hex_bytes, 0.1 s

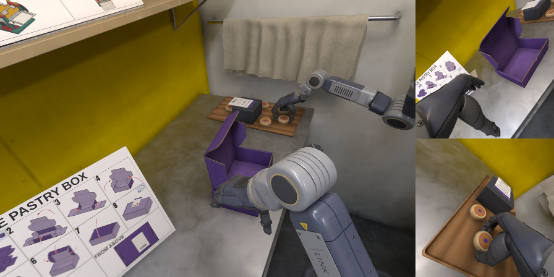R 283 620 901, 0 100 0, -85 0 53, 46, tips 15 15 124, 23 75 125, 7 78 125, -10 41 60, -21 40 54. L 30 446 300, 0 100 0, 67 0 -74, 96, tips 15 12 123, 21 -106 124, 4 -106 125, -13 -107 122, -28 -104 102. Base. Camera 640, -7 61 79, 99 12 0

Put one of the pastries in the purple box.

800800800800800800AD2800800800800800800800800800800800800800800800800800800800800800000800800800800800800800800800800800800800800800800800800
